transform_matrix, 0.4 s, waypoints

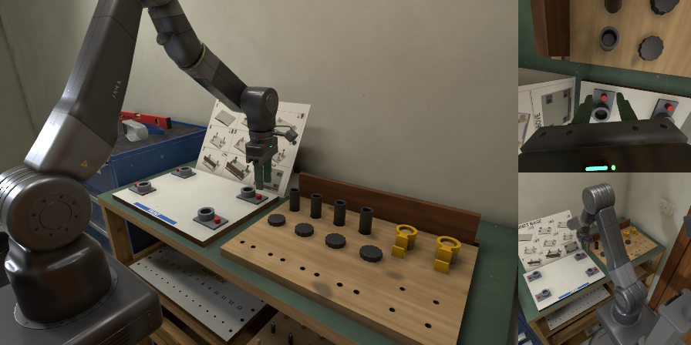R 573 -41 83, 0 0 -100, -96 -26 0, 43. Base. Camera -50 -575 443, 69 61 -37, 65 -76 -4
matrix: 0.264 -0.965 0.002 0.573 -0.965 -0.264 -0.002 -0.041 0.002 -0.002 -1.000 0.083; gripper: 0.043
base: 0.000 0.000 0.000

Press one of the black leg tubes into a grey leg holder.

matrix: 0.734 -0.679 0.001 0.577 -0.679 -0.734 0.001 -0.077 0.000 -0.001 -1.000 0.103
